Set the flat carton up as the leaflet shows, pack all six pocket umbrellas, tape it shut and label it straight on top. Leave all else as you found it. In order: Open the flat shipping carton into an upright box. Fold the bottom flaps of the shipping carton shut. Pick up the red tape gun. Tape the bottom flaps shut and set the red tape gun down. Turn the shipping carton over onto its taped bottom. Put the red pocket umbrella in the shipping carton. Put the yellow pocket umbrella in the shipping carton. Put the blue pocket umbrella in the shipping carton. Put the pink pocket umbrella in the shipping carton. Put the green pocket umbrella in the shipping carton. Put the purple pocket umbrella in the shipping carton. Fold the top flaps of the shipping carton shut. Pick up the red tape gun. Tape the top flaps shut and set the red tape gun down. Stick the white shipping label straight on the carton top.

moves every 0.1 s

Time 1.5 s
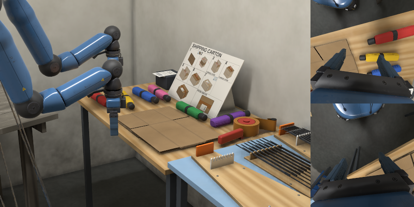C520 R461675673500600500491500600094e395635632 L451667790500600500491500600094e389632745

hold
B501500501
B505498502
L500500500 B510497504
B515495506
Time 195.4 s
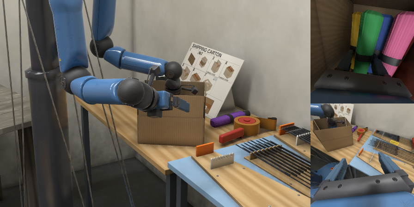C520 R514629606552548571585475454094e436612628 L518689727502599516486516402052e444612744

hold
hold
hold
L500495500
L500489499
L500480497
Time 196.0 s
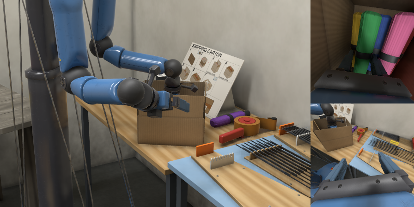C520 R514630606552548571585475454094e436612628 L518685727502599516486516402052e443612744

L500472495
L499464494499500500500
L498458493
L499454492498500501500
L500451492498500500507
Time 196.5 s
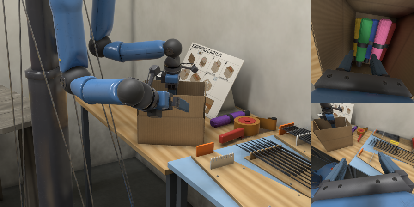C520 R514629606552548571585475454094e436612628 L518663723502599513486514402051e443612745

L503451493497499497500
L508454495495498494500
L520463500495496492500
L534473506496492492500
L547485513497488495500
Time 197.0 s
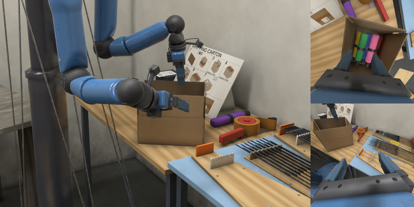C520 R514629606552548571585475454094e436612628 L526643723513599507494508400058e448612742

L554495519499486498500
L556500522500486500500
L555503523500486502500
L550507524501486504500
L544510523501487506500
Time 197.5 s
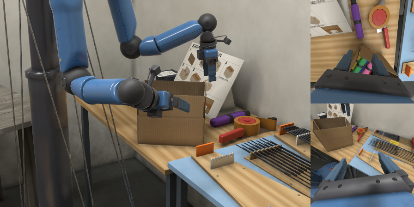C520 R514630606552548571585475454094e436612628 L558644736507599509523507403058e476611737

L532509518501490505500
L519506512501493504500
L508503505
hold
hold
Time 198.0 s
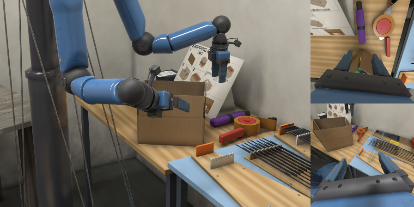C520 R514630606552548571585475454094e436612628 L566646740501599510531509405058e488608738

hold
R500500500 L500501500
R500505500e500505500 L501505501e501505500
R500513500e500513500 L500513501e501513500
R500520500e500519500 L500520500e500519500
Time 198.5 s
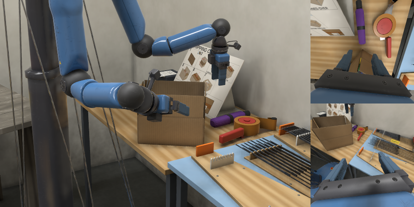C520 R514633606552548571585475454094e436615628 L566649740501599510531509405058e488610738

R500524500e500520500 L500524499e500521500
R500524500e500520500 L500524500e500520500
R500520500e500520500 L500520500e500520500
R500518500e500520500 L500518500e501520500
R500515500e500520499 L500515500e501520500
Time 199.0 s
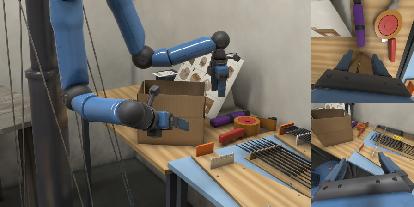C520 R514646606552548571585475454094e436627628 L566663740501599510531509405058e487622738

R500508500e500514499 Le502513500
L500501500
hold
hold
hold
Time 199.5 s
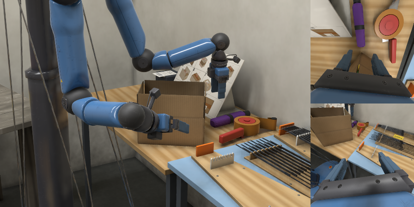C520 R514647606552548571585475454094e436630628 L566664740501599510531509405058e488625738

L504503503501497501500
L510508508501494501500
R500500500 L517514513500491502500
L523520517501488503500
L525523519501487502500
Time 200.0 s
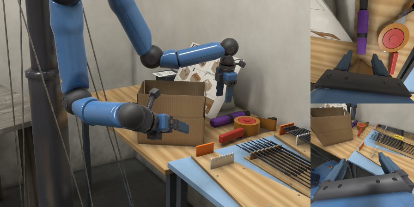C520 R514647606552548571585475454094e436630628 L574671747495599512545513412058e496622739

L523523518501487502500
L517518513501491501500
L510511508501495500500
L504505503500497500500
hold
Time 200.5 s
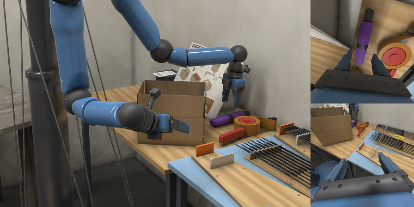C520 R514647606552548571585475454094e436630628 L581678752492599512556514418058e506616741

hold
hold
L500507501500500500496
L501514502
L501521503
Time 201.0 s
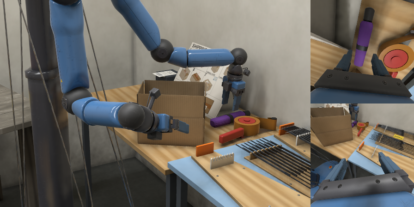C520 R514647606552548571585475454094e436630628 L581683752492599512556514418055e506616742

L500526503
L500525503
L500520503
L499516502
L498514502
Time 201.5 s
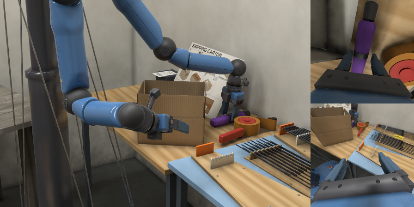C520 R514647606552548571585475454094e436630628 L581695754491599511556514418054e509614742

L499513502
L499511501500500500460
L499507501500500500460
L500505501500500499460
hold
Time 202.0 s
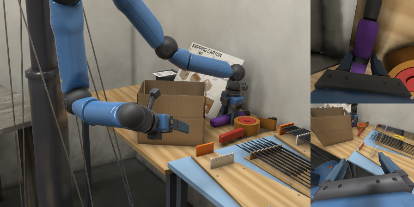C520 R514647606552548571585475454094e436630628 L581699755492599512556514418053e511613743

L499500499500500500460
L500500499500500500490
L500500500500500500490
L500500500500500500490
hold
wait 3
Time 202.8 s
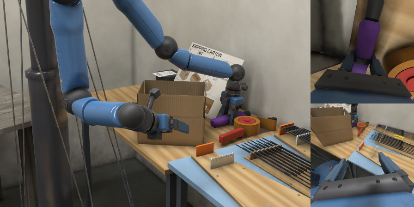C520 R514647606552548571585475454094e436630628 L580700754492599512556514418046e511613743

L501493499
L501484497
L502471493500497499500
L502461487499492499500
L501456478497485498500
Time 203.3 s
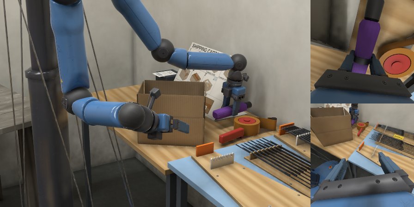C520 R514647606552548571585475454094e436630628 L582685750493599510563512424046e507616741

L501456469495478496500
L501458464494473495500
L502459462493470495500
L501460462493469495500
L501459462493469495500
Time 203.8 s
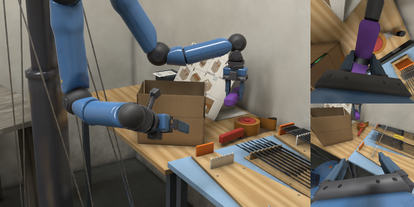C520 R514647606552548571585475454094e436630628 L582662730502600496594497467046e503618737

L501459463493470494500
L502460463493470494500
L502461465492471494500
L501464469493474495500
L501474477494480496500
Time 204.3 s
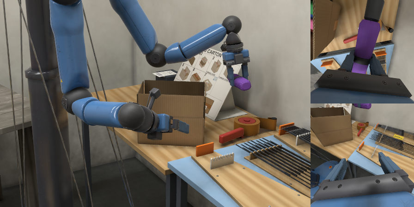C520 R514647606552548571585475454094e436630628 L583643712516598489598486517046e502618731

L501483485496487496500
L500492493498494497500
L500497499
hold
hold
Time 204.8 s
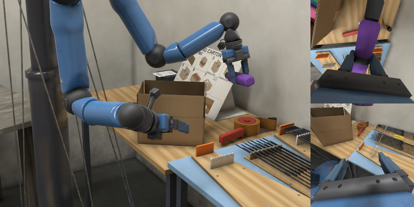C520 R514647606552548571585475454094e436630628 L583639708521597487594483529046e501619730

B499500501
B494499509
B486496523
B477492538
B469488551
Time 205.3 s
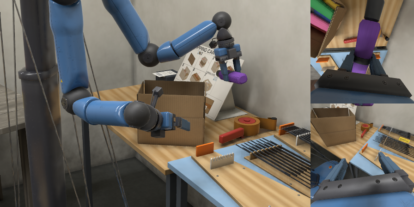C520 R515648614545548575589476462094e434630628 L575639722522597489591484537046e493619735

B463486560
B460485566
B459485568
B462485565
B466487558
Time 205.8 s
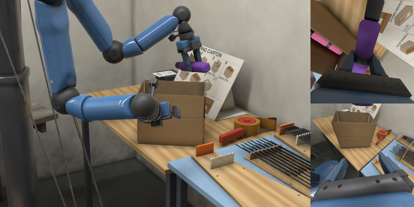C520 R508647633527548583595475483094e427630629 L541638752525597494580483557046e457619747

B472489548
B480493534
B490496519
hold
R503501501
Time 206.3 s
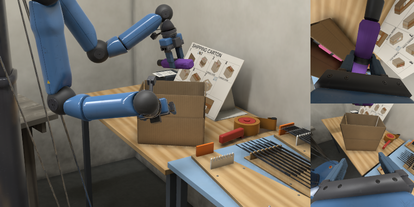C520 R504647641518548586597475494094e424630628 L523638763525597497573483566046e440619749

hold
hold
hold
hold
hold
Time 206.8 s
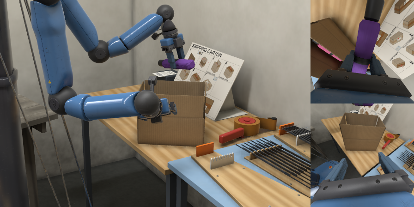C520 R504647641518548586597475494094e424630628 L524639763525597497573483566046e441619749

hold
hold
hold
L501496491499496499500
L501492480498492498500
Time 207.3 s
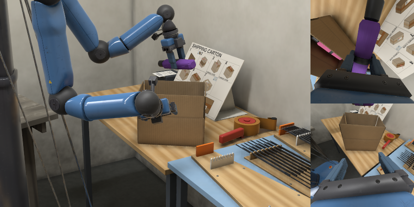C520 R505647641518548586597475494094e424630628 L525638760526597497570483569046e441619748

L503487465497486498500
L505485452495480497500
L504487444493477496500
L501493442492476497500
L496502444491476501500
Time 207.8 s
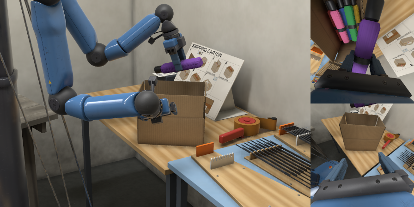C520 R504647641518548586597475494094e424630628 L527633735532595499540488591046e441619738

L492510450490478504500
L492512464492484504500
L493510479495489503500
L496506491
hold
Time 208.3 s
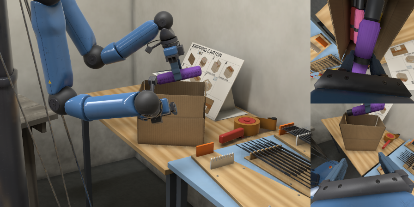C520 R504647641518548586597475494094e424630628 L524638718527596496514500599046e439620732

hold
L500499500
L500500500
L499504500500499502500
L498511500501499505500
L497521500501500509500
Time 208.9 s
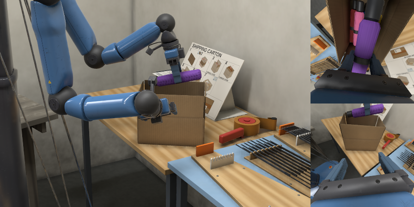C520 R504647641518548586597475494094e424630628 L523641718523597496513500599046e439620732

L497529500502499512500
L497534500502499513500
L497537500502499512500
L497538500501500508500
L498537500501500505500
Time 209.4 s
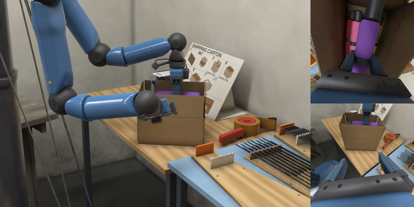C520 R505647641518548586597475494094e424630628 L522663718501600500512500599046e443617731

L498535500
L499531500
L499526500
L500520500
L500515500
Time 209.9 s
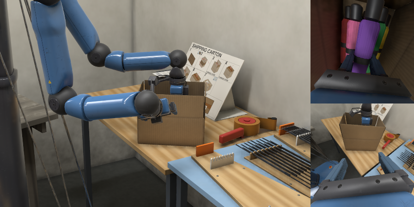C520 R504647641518548586597475494094e424630628 L522678718500600500512500599046e443618731

L500511500
L500507500
L500505500500500500510
L500502500500500500508
hold
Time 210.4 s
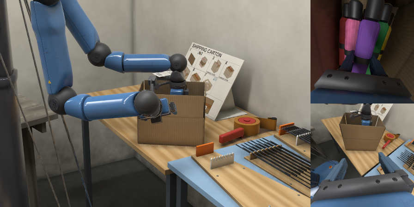C520 R504647641518548586597475494094e424630628 L522681718500600500512500599046e443617731

hold
hold
hold
hold
hold
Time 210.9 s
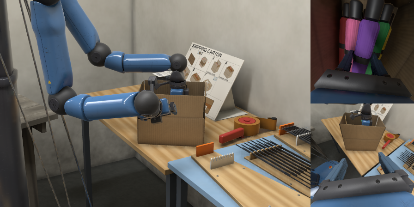C520 R504647641518548586597475494094e424630628 L522681718500600501512499599054e443617731

hold
hold
hold
R500500500500501500500 L498498501
R501500500500502499500 L498492501
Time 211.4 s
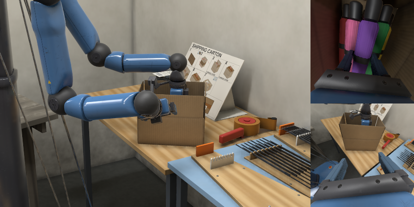C520 R504647641518548586597475493094e424630628 L522681718500600501512499599054e443618731

L500481500
L500471500
L501462500499500497500
L501456500499500494500
L501453499499500494500
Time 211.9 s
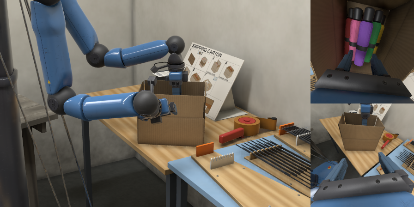C520 R505647641520548586596474492094e423630629 L522661718506600499512500599054e441619731

R500499501499499499500 L501452499499500494486
R503499505498495496500 L500457500499500492500
R507500511497491493500 L498467499498500491500
R512501517495486489500 L494480499499500492500
R516500522493481484500 L491490499500499494500
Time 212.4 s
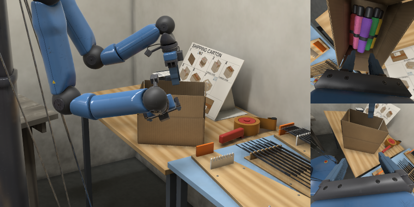C520 R509647647511551585591461511094e428630627 L520643717521598497512500599040e438620731

R517500526492478482500 L487497500500499495500
R518500526492476482500 L484499500499499496500
R519500526492477481500 L481499500500499496500
R519500526492478481500 L479499500500500496500
R519499525492478481500 L477499499500500495500
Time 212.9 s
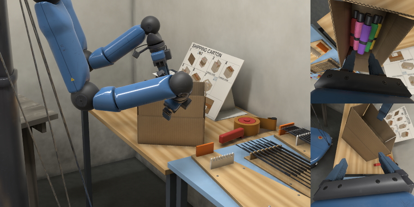C520 R519647662495563578558438554094e443626628 L510642717529596497510500599040e427625733

R519499525492477481500 L477499499500499493500
R518499525491477481500 L477499500499499491500
R518498524491477482500 L477499500499499490500
R518497524492476483500 L476499500499499490500
R518497523492476483500 L476499501499499491500
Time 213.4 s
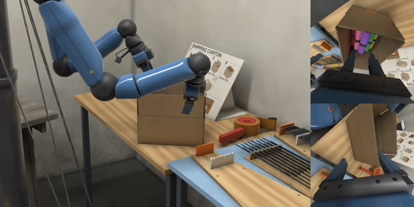C520 R530647676487577562503438578094e458620634 L497641717546589497508499600040e406630736

R517497522491476483500 L477499500499500491500
R516496522491476484500 L477500500499500491500
R515495522491475485500 L477501501499499491500
R514494522491474485500 L477503501499499491500
R512493522490474486500 L478505501499500491500
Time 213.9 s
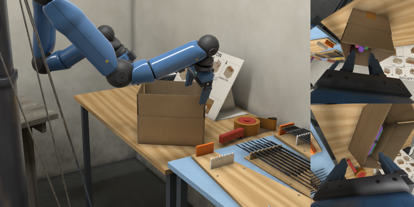C520 R538645687487589543453456577094e470612645 L486642717560580496507500600040e383629744

R510493521490474487500 L479507501499500491500
R508494522490474488500 L479510501499500492500
R505495523490473489500 L480511501499500492500
R502496524490473490500 L481513502500501492500
R500497524489473492500 L482514503500501493500
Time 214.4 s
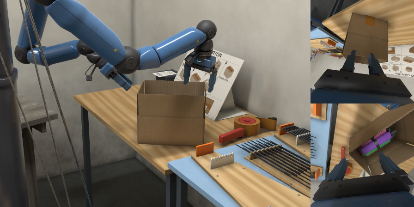C520 R541642700492598518413484547094e475604658 L474648718572570495508499600040e362622756

R499498524489474492500 L483514502499501493500
R499498522491476493500 L485513502499502494500
R499499516493482495500 L488510502499502495500
R499499510496489496500 L493506501
R499500504498495498500 L497503500500500499500
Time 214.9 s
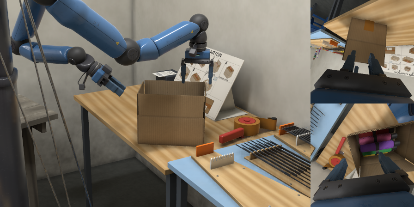C520 R540641711500600500401500510094e474599669 L467654719578562492510500600040e353615766

hold
hold
hold
hold
hold
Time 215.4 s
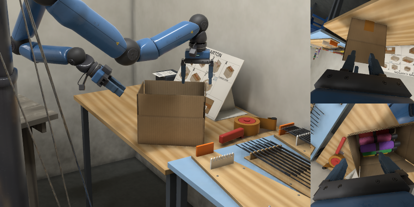C520 R541641710500600500400500510094e474599669 L467654719578562492510500600040e353614766

hold
R499500499
hold
hold
hold
R494500506
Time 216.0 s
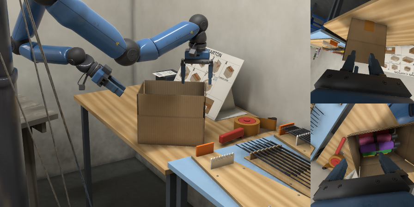C520 R540641710500600500401500510094e474600669 L467654719578562492510500600040e353614766

R487500512
R478501521
R470502529
R466504533
R467506533
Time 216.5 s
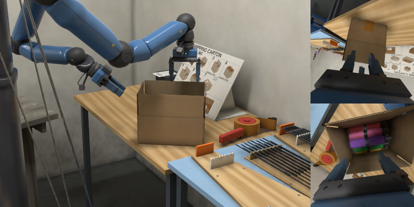C520 R527642723500600500401500510094e467603674 L467654719578562492510500600040e353614766

R474514529
R483522524
R492524520
R499520519
R502512518
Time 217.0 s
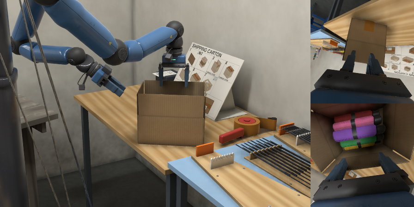C520 R519652735500600499401500510094e463601680 L467654719578562492510500600040e353614766

R502504514
R500499503
R499495491
R498485483
R499475480
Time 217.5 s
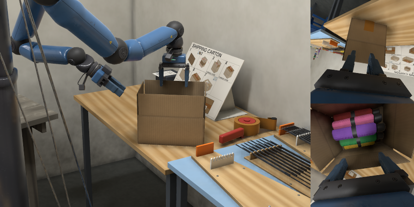C520 R519651736500600500401500510094e463602679 L467654719578562492510500600040e353614766

R506473478501500499500
R515475477502500498500
R525484472500500500500
R532494468498500502500
R534500467
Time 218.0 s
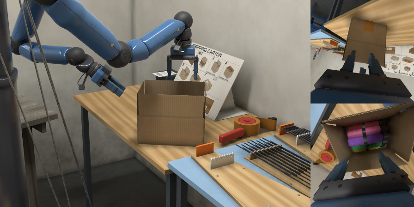C520 R529640721501600501401501510094e468602673 L467654719578562492510500600040e353614766

R532501469
R524501476
R515500485
R507499493
hold
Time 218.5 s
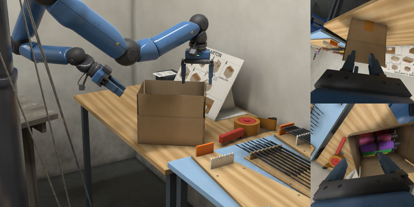C520 R541641710500600500401500510094e474599669 L467654719578562492510500600040e353614766

hold
hold
R500504500 L504501499
R500509500 L509503499
R499515500 L515507499
